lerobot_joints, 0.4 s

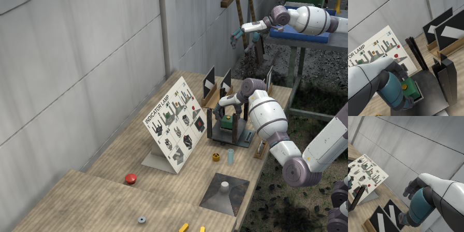R joints 32 64 -13 115 64 -43 7, 693 -355 1096, 38 18 -90, 82 38 43, 53, tips 22 22 153, 33 94 155, 9 95 154. L joints 39 13 -41 108 0 -87 43, 654 -28 863, 3 -1 -100, -100 1 -3, 50, tips 22 -21 153, 34 -92 154, 9 -92 154. Torso joints 531. Base. Camera 170 1526 2029, 37 -73 -57, -91 -41 -6
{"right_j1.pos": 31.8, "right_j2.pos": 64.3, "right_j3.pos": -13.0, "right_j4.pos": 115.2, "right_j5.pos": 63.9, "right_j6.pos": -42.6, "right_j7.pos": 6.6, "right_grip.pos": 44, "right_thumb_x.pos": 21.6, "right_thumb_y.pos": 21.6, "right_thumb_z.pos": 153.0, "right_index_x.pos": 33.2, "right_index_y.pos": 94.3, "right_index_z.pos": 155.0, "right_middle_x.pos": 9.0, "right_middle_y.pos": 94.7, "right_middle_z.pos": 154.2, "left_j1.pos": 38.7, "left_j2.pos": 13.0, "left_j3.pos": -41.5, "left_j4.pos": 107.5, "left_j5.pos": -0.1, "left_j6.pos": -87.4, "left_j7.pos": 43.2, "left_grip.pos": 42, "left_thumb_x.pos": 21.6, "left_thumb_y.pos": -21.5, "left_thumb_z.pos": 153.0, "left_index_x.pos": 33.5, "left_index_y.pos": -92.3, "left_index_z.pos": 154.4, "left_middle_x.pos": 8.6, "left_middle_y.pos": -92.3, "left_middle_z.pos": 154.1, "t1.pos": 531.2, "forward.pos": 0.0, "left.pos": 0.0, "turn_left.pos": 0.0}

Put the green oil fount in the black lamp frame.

{"right_j1.pos": 31.8, "right_j2.pos": 64.3, "right_j3.pos": -13.0, "right_j4.pos": 115.3, "right_j5.pos": 63.9, "right_j6.pos": -42.6, "right_j7.pos": 6.6, "right_grip.pos": 44, "right_thumb_x.pos": 21.8, "right_thumb_y.pos": 21.2, "right_thumb_z.pos": 153.1, "right_index_x.pos": 33.2, "right_index_y.pos": 94.5, "right_index_z.pos": 155.0, "right_middle_x.pos": 8.9, "right_middle_y.pos": 94.3, "right_middle_z.pos": 154.3, "left_j1.pos": 38.2, "left_j2.pos": 13.1, "left_j3.pos": -41.5, "left_j4.pos": 106.8, "left_j5.pos": -0.1, "left_j6.pos": -86.6, "left_j7.pos": 43.2, "left_grip.pos": 30, "left_thumb_x.pos": 23.4, "left_thumb_y.pos": -43.0, "left_thumb_z.pos": 149.1, "left_index_x.pos": 32.7, "left_index_y.pos": -81.5, "left_index_z.pos": 152.6, "left_middle_x.pos": 8.2, "left_middle_y.pos": -81.7, "left_middle_z.pos": 151.2, "t1.pos": 531.2, "forward.pos": 0.0, "left.pos": 0.1, "turn_left.pos": 0.0}
